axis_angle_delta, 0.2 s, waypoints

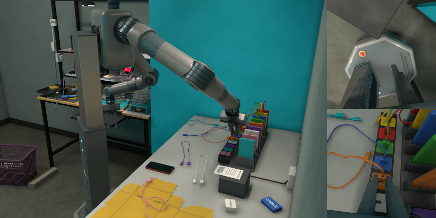R 591 -409 900, 42 36 -83, 64 -77 -1, 16. L 85 328 736, -4 -23 -97, 99 -16 0, 40. Base. Camera -393 -1644 1605, 38 86 -35, 91 -41 0

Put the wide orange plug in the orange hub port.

right position: 0.0 0.0 -0.4; gripper: 0.0
left position: 0.0 0.0 0.0
